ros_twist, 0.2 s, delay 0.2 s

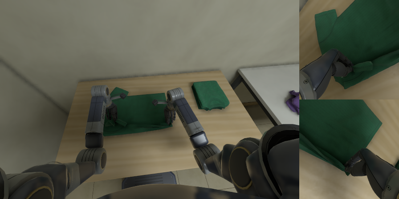R 390 -159 835, -63 0 -78, 78 0 -63, 0, tips 15 40 125, 22 51 126, 6 51 126, -13 47 121, -27 49 110. L 437 173 855, -63 0 -77, -77 1 63, 0, tips 16 -43 125, 22 -53 126, 5 -50 126, -12 -47 122, -27 -49 110. Base. Camera 104 -8 1547, 55 -6 -83, -11 -99 0

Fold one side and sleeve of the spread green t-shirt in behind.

right_twist: {linear: {x: 0.006, y: 0.000, z: -0.008}, angular: {x: 0.02, y: 0.10, z: -0.02}}
right_gripper: {position: 0.000}
right_thumb: {thumb_x: 0.000, thumb_y: 0.000, thumb_z: 0.000}
right_index: {index_x: 0.000, index_y: 0.000, index_z: 0.000}
right_middle: {middle_x: 0.000, middle_y: 0.000, middle_z: 0.000}
right_ring: {ring_x: 0.000, ring_y: 0.000, ring_z: 0.000}
right_little: {little_x: 0.000, little_y: 0.000, little_z: 0.000}
left_twist: {linear: {x: 0.027, y: 0.002, z: -0.029}, angular: {x: 0.01, y: 0.11, z: 0.00}}
left_gripper: {position: 0.000}
left_thumb: {thumb_x: 0.000, thumb_y: 0.000, thumb_z: 0.000}
left_index: {index_x: 0.000, index_y: 0.000, index_z: 0.000}
left_middle: {middle_x: 0.000, middle_y: 0.000, middle_z: 0.000}
left_ring: {ring_x: 0.000, ring_y: 0.000, ring_z: 0.000}
left_little: {little_x: 0.000, little_y: 0.000, little_z: 0.000}
cmd_vel: {linear: {x: 0.000, y: 0.000}, angular: {z: 0.00}}
